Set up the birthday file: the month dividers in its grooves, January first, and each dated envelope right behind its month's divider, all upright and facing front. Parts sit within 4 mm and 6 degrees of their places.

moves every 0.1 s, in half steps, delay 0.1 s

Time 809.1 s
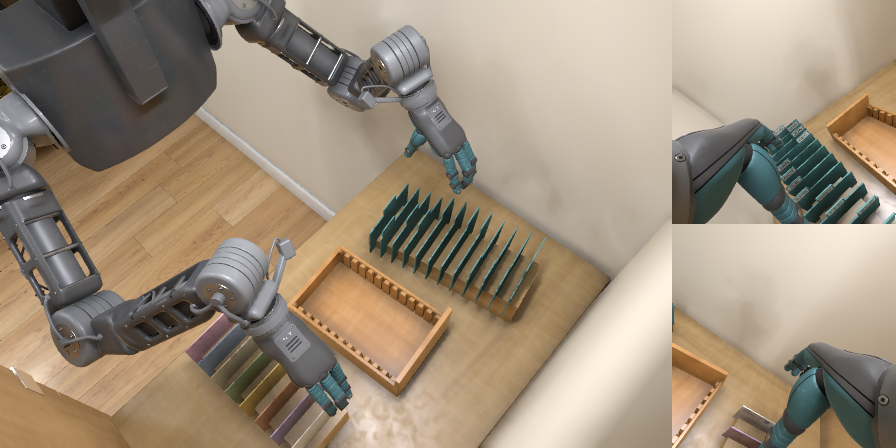C559 R479692304499600500572501430096t515488623i521606624m504606625r487607622e388696323 L532694395500600499428501570096t515512623i521394624m504394625r487393622e496712469

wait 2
Li501500500r500511501
Li502500500m501500500r500542494
Lm502500500r502564467
Li502500500r503553448
Lr503526454
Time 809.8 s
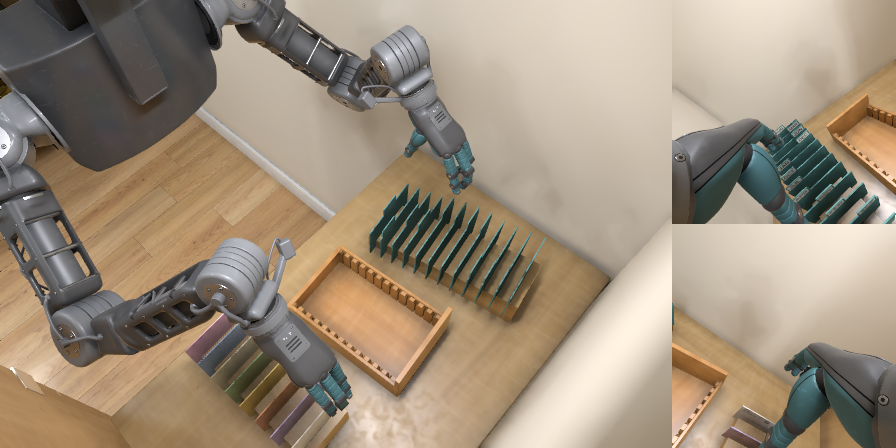C559 R479692304499600500572501430096t515488623i521606624m504606625r487607622e388696323 L532694395500600499428501570096t515512623i523394624m505394625r488448605e496712469

Lr501504475
Lr500500492
Lr500500496
hold
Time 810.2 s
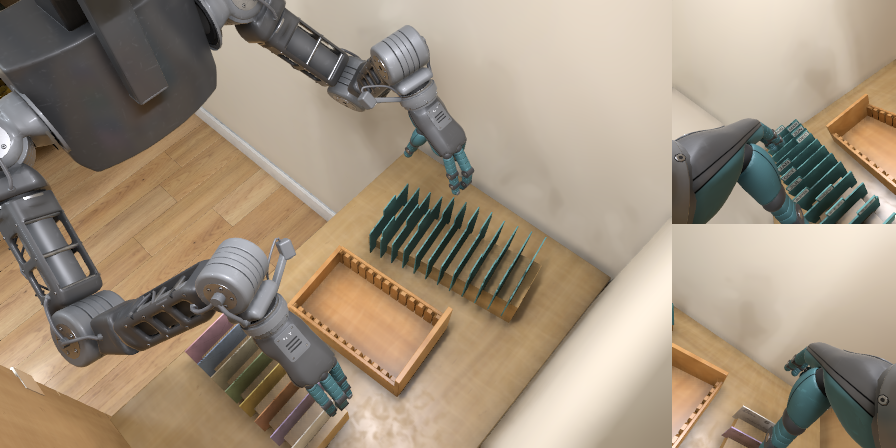C559 R479692304499600500572501430096t515488623i521606624m504606625r487607622e388696323 L532694395500600499428501570096t515512623i524395624m506394625r490460568e496712469

Ri501500500r500489501
Ri502500500m501500500r500458494
Rm502500500r502436467
Rm502500500r503447447
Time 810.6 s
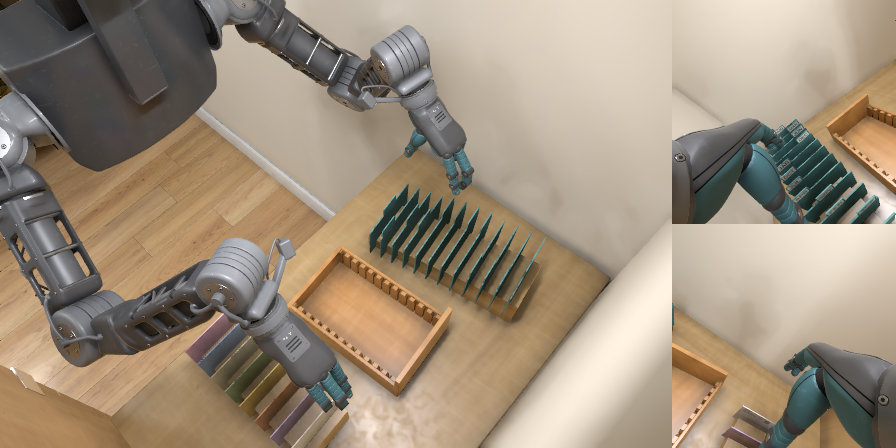C559 R479692304499600500572501430096t515488623i523605624m505606625r488565615e388696323 L532694395500600499428501570096t515512623i524395624m506394625r490460566e496712469

Ri501500500r502475456
Rr501495477
Rr500499493
Rr500500495
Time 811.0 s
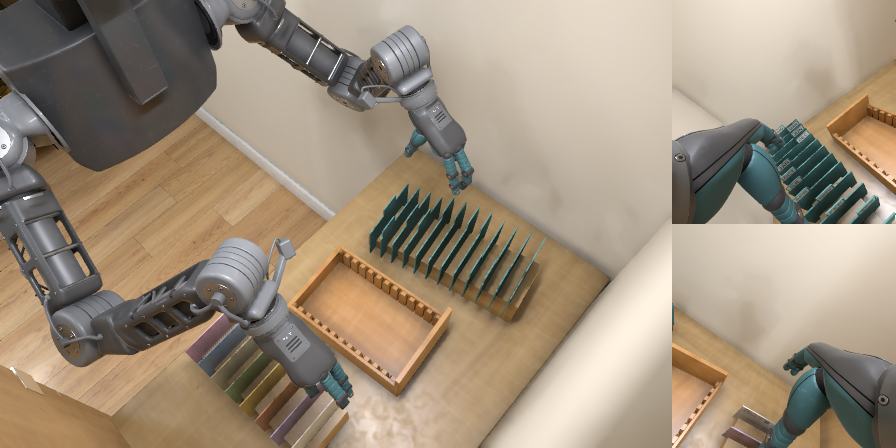C559 R479692304499600500572501430096t515488623i524605624m506606625r490539570e388696323 L532694395500600499428501570096t515512623i524395624m506394625r490460566e496712469

R500498500r500501496 L500498500
R500492500e500492500 L500492500e500492500
R500482500e500482500 L500482500e500482500
R500472500e500472500 L500472500e500472500
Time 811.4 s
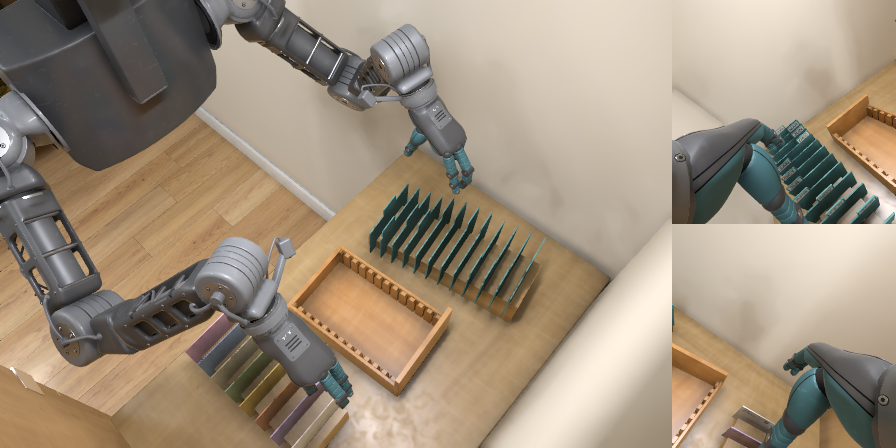C559 R479691304499600500572501430096t515488623i524605624m506606625r490540566e388694323 L532692395500600499428501570096t515512623i524395624m506394625r490460566e496710469

R500464500e500464500 L500464500e500464500
R500456500e500458500 L500458500e500458500
R500450500e502452500 L500450500e503452496
R500446500e504450499 L500446500e505450495
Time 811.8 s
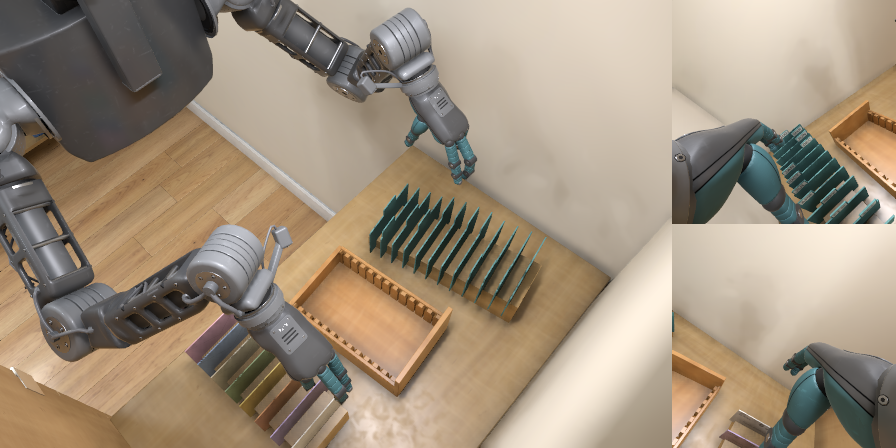C559 R479682304499600500572500430096t515488623i524605624m506606625r490540566e388686323 L532683395500600499428501570096t515512623i524395624m506394625r490460566e497702469

R500452500e502454498 L500450500e503454496
R500458500e500458500 L500458500e500458500
R500460500e500458500 L500460500e500458500
R500456500e500456500 L500458500e500456500
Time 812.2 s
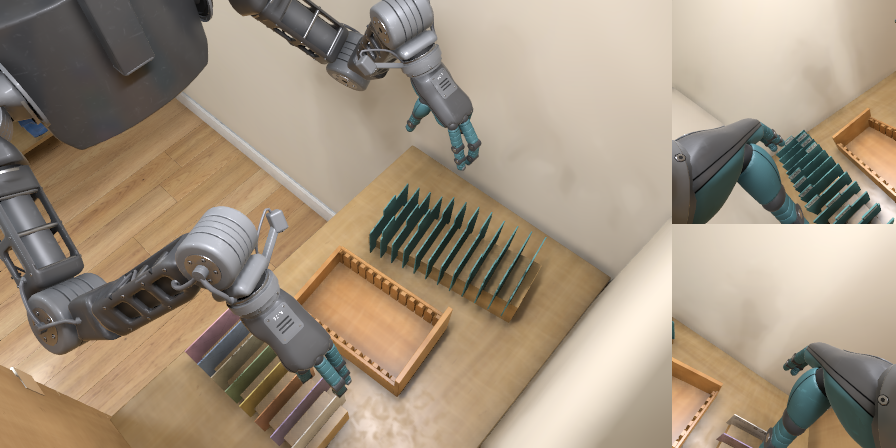C559 R479672304499600500572501430096t515488623i524605624m506606625r490540566e388676323 L532674395500600499428501570096t515512623i524395624m506394625r490460566e497692468

R500454500e500456500 L500456500e500456500
R500458500e500458500 L500458500e500456500
R500462500e500460500 L500460500e500458500
R500458500e500458500 L500458500e500458500
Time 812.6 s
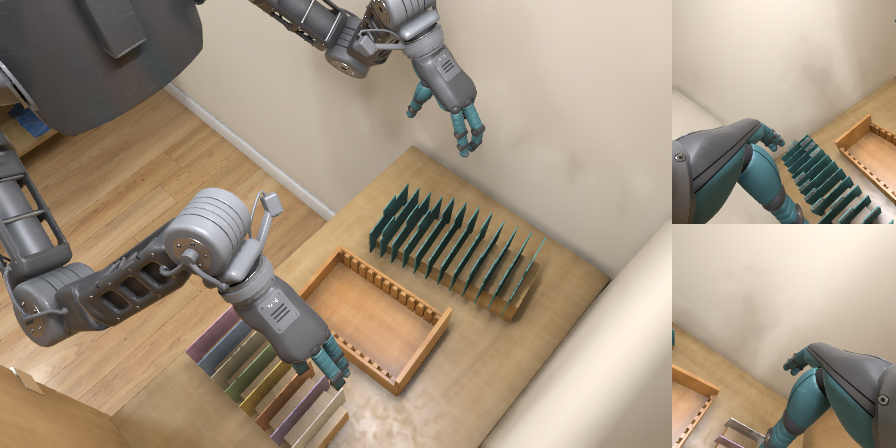C559 R479663304499600500572501430096t515488623i524605624m506606625r490540566e388667323 L532665395500600499428501570096t515512623i524395624m506394625r490460566e497683468

R500458500e500458500 L500458500e500458500
R500458500e500458500 L500458500e500458500
R500462500e500460500 L500460500e500460500
R500460500e500460500 L500460500e500460500
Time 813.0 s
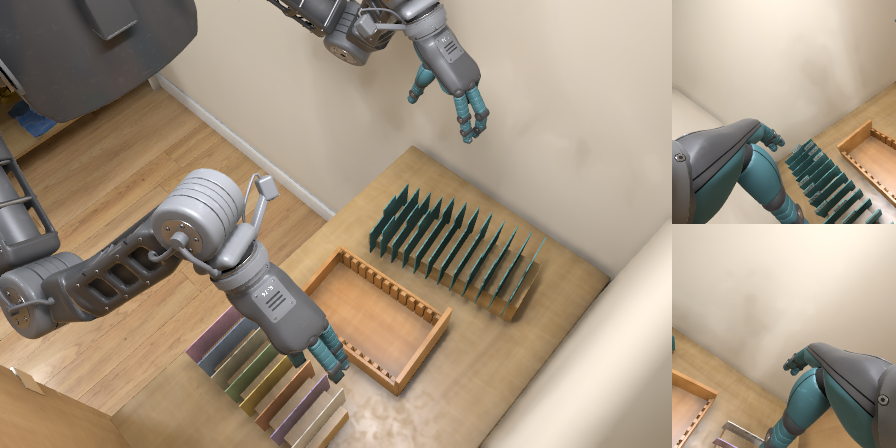C559 R479654304499600500572501430096t515488623i524605624m506606625r490540566e388659322 L532656395500600499428501570096t515512623i524395624m506394625r490460566e497675468

R500460500e500460500 L500460500e500460500
R500460500e500460500 L500462500e498460502
R500458500e500458500 L500460500e500458500
R500458500e500458500 L500456500e500458498
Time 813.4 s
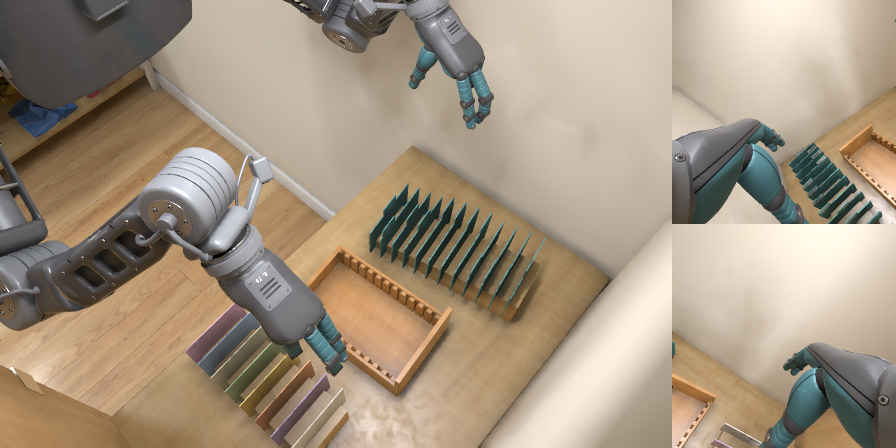C559 R479646304499600500572501430096t515488623i524605624m506606625r490540566e388650323 L532648395500600499428501570096t515512623i524395624m506394625r490460566e497666469

R500460500e500458500 L500458500e500458500
R500460500e500458500 L500460500e500458502
R500458500e500458500 L500458500e500458500
R500458500e500458500 L500458500e500458500
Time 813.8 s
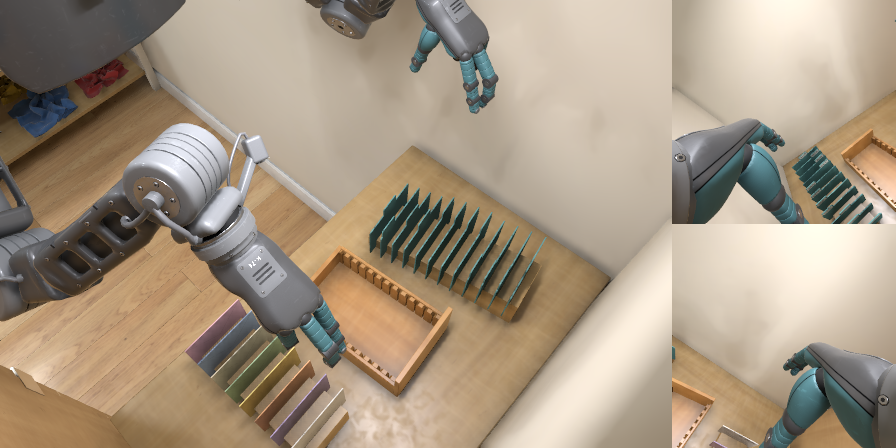C559 R479637304499600500572501430096t515488623i524605624m506606625r490540566e388642322 L532639395500600499428501570096t515512623i524395624m506394625r490460566e497658468

R500458500e500458500 L500460500e500458500
R500460500e500458500 L500460500e500458500
R500458500e500458500 L500458500e500458500
R500458500e500458500 L500458500e500458500
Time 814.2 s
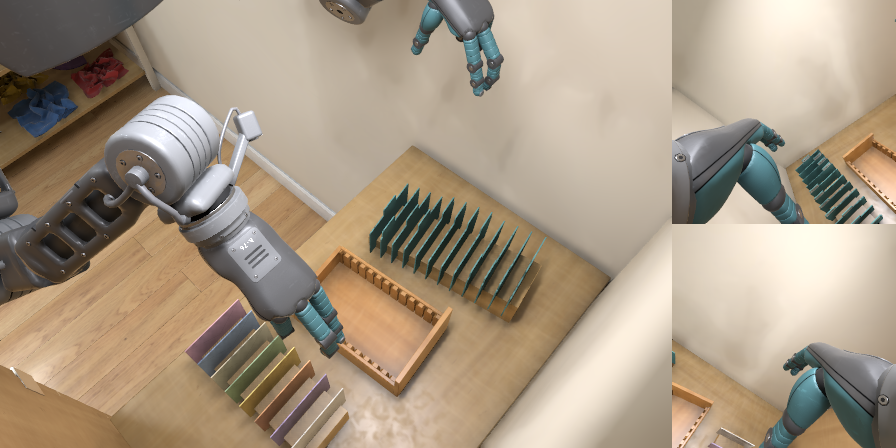C559 R479630304499600500572501430096t515488623i524605624m506606625r490540566e388635322 L532631395500600499428501570096t515512623i524395624m506394625r490460566e497651469

R500462500e498460502 L500464500e498460502
R500470500e495464503 L500470500e493464505
R500482500e496476501 L500480500e495474505
R500492500 L500490500
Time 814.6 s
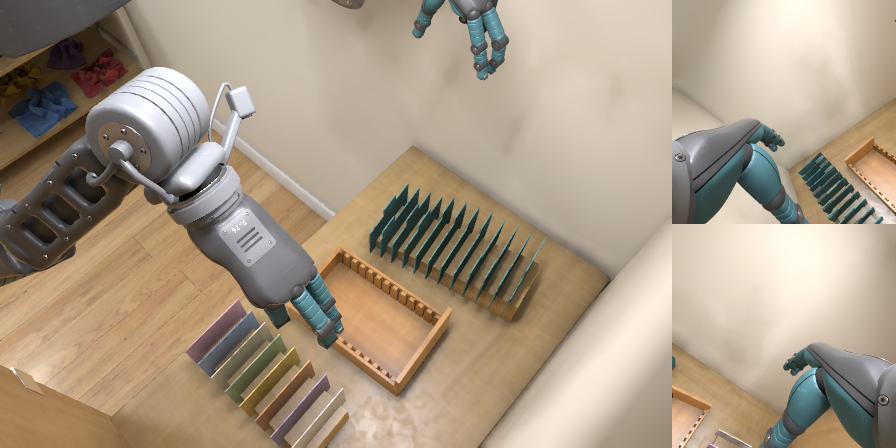C559 R479622304499600500572500430096t515488623i524605624m506606625r490540566e388626323 L532624395500600499428501570096t515512623i524395624m506394625r490460566e496642469

R500498500
hold
hold
hold
R493506505t500506501i500491501m500493500 L500510502t500494501i500509501m500507500
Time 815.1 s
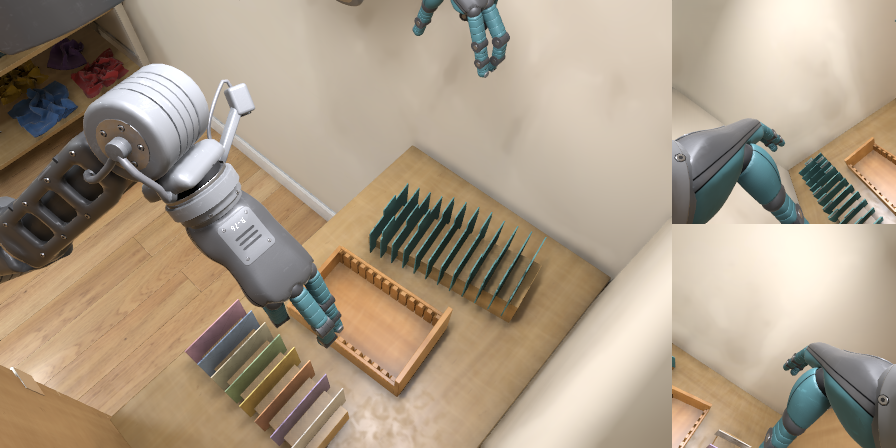C559 R479622304499600500572501430096t515488623i524605624m506606625r490540566e388626323 L532624395500600499428501570096t515512623i524395624m506394625r490460566e496641469

R486512510t500512501i500485501m500488500 L501520504t500488501i500515501m500512500
R487512508t500512501i500486501m500488500 L499518504t500488501i500514501m500512500
Rt500513500i500489500m500488500 Lt500487500i500511500m500512500
Rt500512500i500489500m500488500 Lt500488500i500511500m500512500
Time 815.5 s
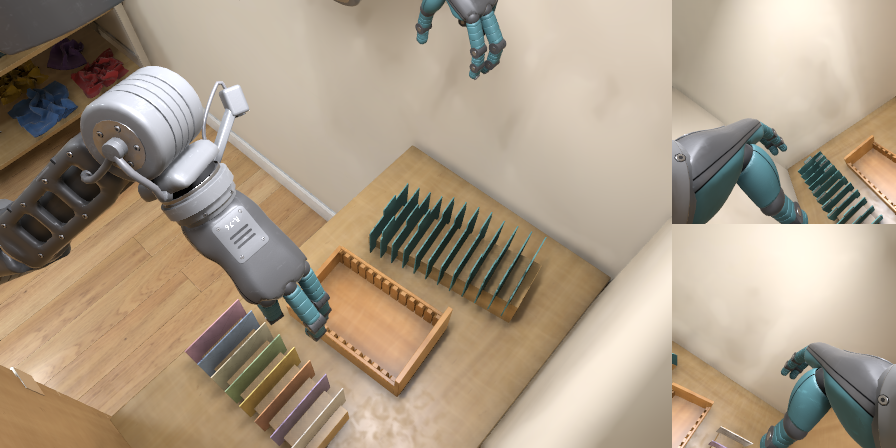C559 R477624305499600500572500430078t515499624i524591626m506595625r490540566e386627323 L532627395500600499428501570078t515501624i524409626m506406625r490460566e495643471

Rt500513500i500489500m500488500 Lt500487500i500511500m500512500
Rt500513500i500489500m500488500 Lt500487500i500511500m500512500
R500500500t500512500i500488500m500488500 Lt500489500i500512500m500512500
R500504502500498500500t500510500i500488500m500488500 Lt500490500i500512500m500512500
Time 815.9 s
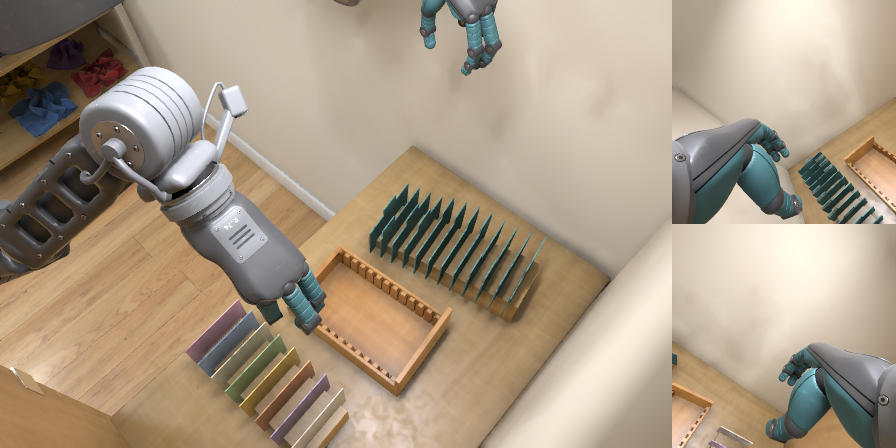C559 R477624305499600500572501430049t515514624i524578626m506580625r490540566e386627323 L532627395500600499428501570049t515486624i524422626m506420625r490460566e495643471

R499512506502494500500t500509500i500487500m500488500 Lt500491500i500513500m500512500
R498522510504490501500t500509500i500487500m500488500 Lt500491500i500513500m500512500
R498534514506486501500t500510500i500494500m500488500e488524512 Lt500490500i500507500m500512500
R495542519506480501500t500510500i500495500m500494500e483532518 Lt500490500i500505500m500505500
